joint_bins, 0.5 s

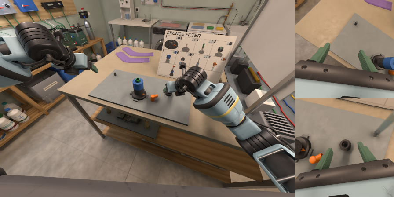R joints 80 23 -48 103 -147 89 38, 619 -109 67, 60 15 -79, 25 -97 0, 70. L joints 124 59 -84 112 -117 79 60, 594 312 192, 63 8 -77, 11 -99 -2, 80. Torso joints 395. Camera 198 4 448, 67 3 -74, 5 -100 0

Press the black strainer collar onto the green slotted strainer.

127 125 125 116 125 118 125 134 128 128 128 128 128 128 128 185 128
